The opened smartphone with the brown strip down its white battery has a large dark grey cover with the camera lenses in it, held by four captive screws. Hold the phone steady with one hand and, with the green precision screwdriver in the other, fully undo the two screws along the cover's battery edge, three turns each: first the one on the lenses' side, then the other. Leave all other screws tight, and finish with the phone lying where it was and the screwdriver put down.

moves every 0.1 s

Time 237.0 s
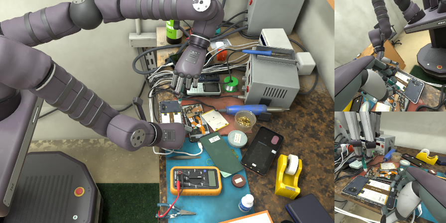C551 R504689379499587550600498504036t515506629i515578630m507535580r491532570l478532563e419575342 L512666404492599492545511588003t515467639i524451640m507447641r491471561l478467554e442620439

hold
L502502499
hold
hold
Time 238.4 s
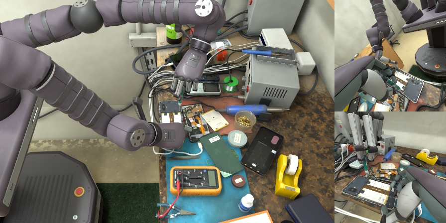C551 R504689379499587550600498504036t515506629i515578630m507535580r491532570l478532563e419575342 L513667403492599493547510588003t515467639i524451640m507447641r491471561l478467554e443621437

Ri499501500 L502503500500489500500
L501503501500483500500
L500503501500480500500
L500503501500478500500
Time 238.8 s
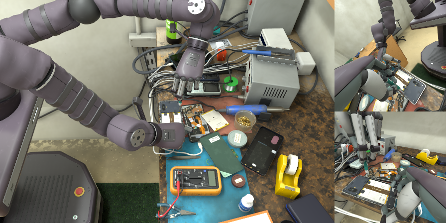C551 R504689380499587550600499504036t515506629i515579630m507535580r491532570l478532563e419575342 L513667403493600493531509595003t515467639i524451640m507447641r491471561l478467554e439618448

L500503500500476500500
L500503501499475500500
L499503501499473500500
Ri500501501 L499503500500471500500
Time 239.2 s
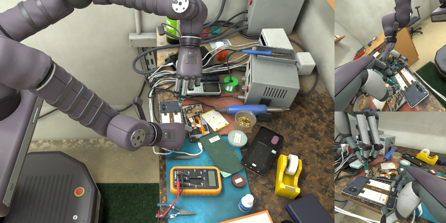C551 R504689380499587550600499504036t515506629i515579630m507535580r491532570l478532563e419575342 L512668403496599491501509600003t515467639i524451640m507447641r491471561l478467554e432613460

L499503500500469500500
L499503499500466500500
L499503500500463500500
L499504499500463500500
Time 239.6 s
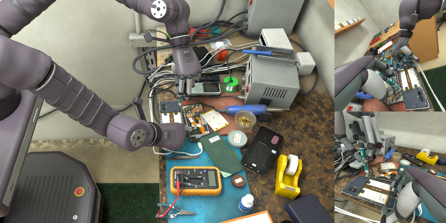C551 R504689379499587550600499504036t515506629i515579630m507535580r491532570l478532563e419575342 L512667403500600490461509592003t515467639i524451640m507447641r491471561l478467554e422600467

Ri499500502 L500503499500467500500
L500503500499473500500
L500503500500478500500
L500503500500482500500
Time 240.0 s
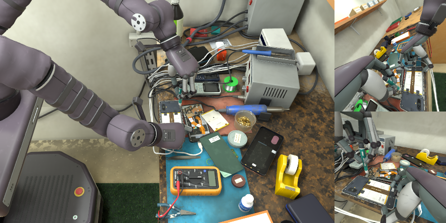C551 R504689379499587550600499504036t515506629i515578631m507535580r491532570l478532563e419575342 L512668403503599490431509571003t515467639i524451640m507447641r491471561l478467554e415586462

L500503500500484500500
L500503500500485500500
L501504499501486500500
Ri499501500 L500504499501487500500
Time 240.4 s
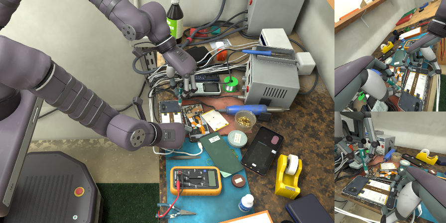C551 R504689379500587550600498504036t515506629i515578631m507535580r491532570l478532563e419575342 L512668403505599491418509557003t515467639i524451640m507447640r491471561l478467554e412577454

L500503499501487500500
L500503500500486500500
L501503500500486500500
L500504500500486500500
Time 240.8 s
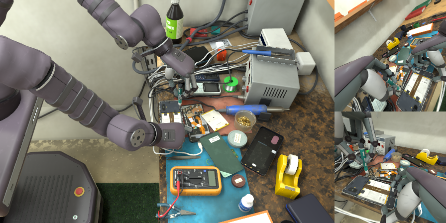C551 R504689380499587550600499504036t515506629i515578630m507535580r491532570l478532563e419575342 L511668403507599492410510542003t515467639i524451640m507447640r491471561l478467554e409570443

Ri500501501 L501503499501487501500
L501503499501487501500
L502503499501487501500
L501504499501486500500
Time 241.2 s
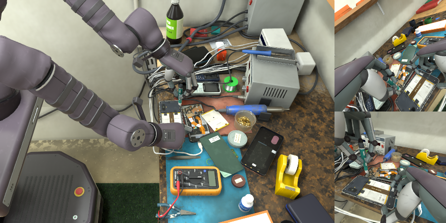C551 R504689379499587550600499504036t515506629i515578630m507535580r491532570l478532563e419575342 L511668402508599493404509527003t515467639i524451640m507447640r491471561l478467554e408566428

L501504500501486500500
L500503500501486500500
L501503500501487500500
L501503499501486501500
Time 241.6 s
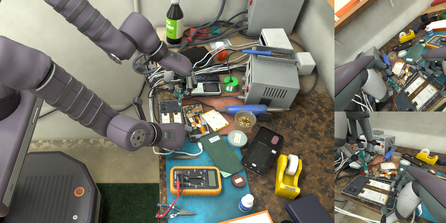C551 R504689379499587550600499504036t515506629i515579630m507535580r491532570l478532563e419575342 L511668402509599495401510510003t515467639i524451640m507447641r491471561l478467554e406564411

L502504499501486501500
L502503499501485501500
L501503499501484500500
L500503498501483500500
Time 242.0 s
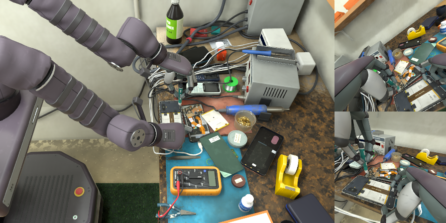C551 R504689379499587550600499504036t515506629i515579630m507535580r491532570l478532563e419575342 L512668402510599496401509492003t515467639i524451640m507447641r491471561l478467554e404566397

L500504498501482500500
Ri499501500 L502504498501485501500
L502503499
hold
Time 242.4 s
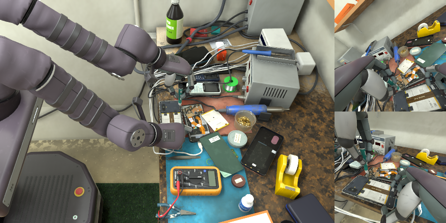C551 R504689379499587550600499504036t515506629i515579630m507535580r491532570l478532563e419575342 L512668402510599498404509474003t515467639i524451640m507447641r491471561l478467554e403570385

Ri499500501
hold
hold
Ri499500501 L501499500500500500500
L500496500500502500500
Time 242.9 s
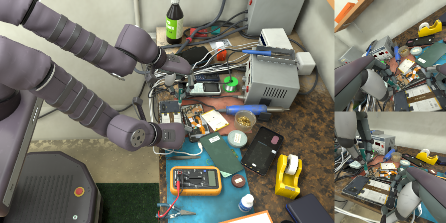C551 R504689379499587550600499504036t515506629i515578630m507535580r491532570l478532563e419575342 L512667402510599499404509474003t515467639i524451640m507447641r491471561l478467554e403570385

L500492500500513500500
L501491500500525501500
L501492502500531501500
L502495501500531500500
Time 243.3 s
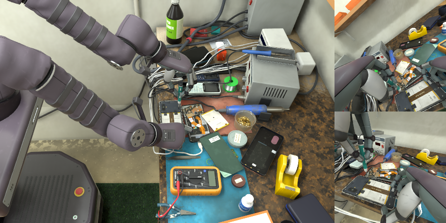C551 R504689379499587550600499504036t515506629i515578630m507535580r491532570l478532563e419575342 L511665402508600497400508497003t515467639i524451640m507447641r491471561l478467554e403564402

L501497501500528499500
L502498502499525499500e505503572
L502498502499524500500
L503499501499524500500
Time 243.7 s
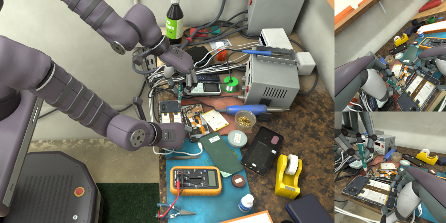C551 R504689379499587550600498504036t515506629i515578630m507535580r491532570l478532563e419575342 L511664402507600494405509529003t515467639i524451640m507447641r491471561l478467554e406565428

L502499501500524500500e507517555
L502499501500525500500e508520547
L502499500499529500500
L502501500499536501500e518536546
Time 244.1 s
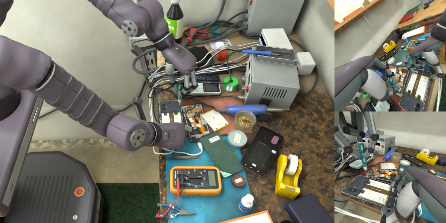C551 R504689379499587550600498504036t515506629i515578630m507535580r491532570l478532563e419575342 L511664403505600493419508558003t515467639i524451640m507447641r491471561l478467554e410573446

L503501501499546501500
L504500501498555501500
Ri500501501 L504500502498560501500
L504502502498560501500
